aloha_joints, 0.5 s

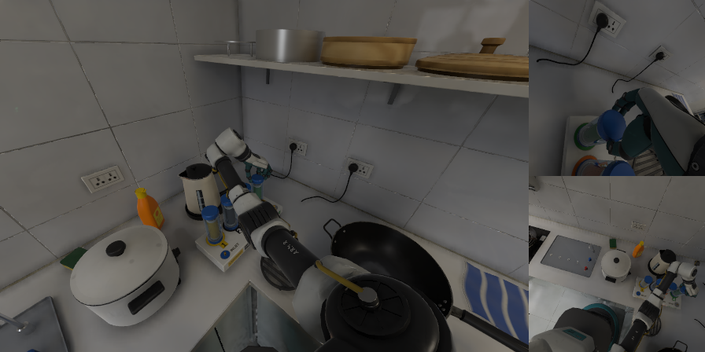R joints 58 19 52 -29 -111 87, 537 -508 998, 1 -2 -100, -39 -92 1, 49, tips 9 15 124, 24 79 125, 6 79 125, -10 43 56, -22 42 51. Torso joints 347. Base. Head -45 34. Camera 73 -68 1465, 56 -59 -58, -71 -71 2
[1.008, 0.328, 0.911, -0.510, -1.935, 1.517, 0.51, 0.009, 0.015, 0.124, 0.024, 0.079, 0.125, 0.006, 0.079, 0.125, -0.010, 0.043, 0.056, -0.022, 0.042, 0.051, 0.347, 0.000, 0.000, 0.000, -0.787, 0.591]

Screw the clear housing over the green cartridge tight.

[1.009, 0.332, 1.003, -0.534, -1.966, 1.391, 0.61, 0.010, 0.009, 0.124, 0.025, 0.084, 0.126, 0.007, 0.083, 0.126, -0.010, 0.042, 0.057, -0.021, 0.041, 0.052, 0.347, 0.000, 0.000, 0.000, -0.786, 0.592]
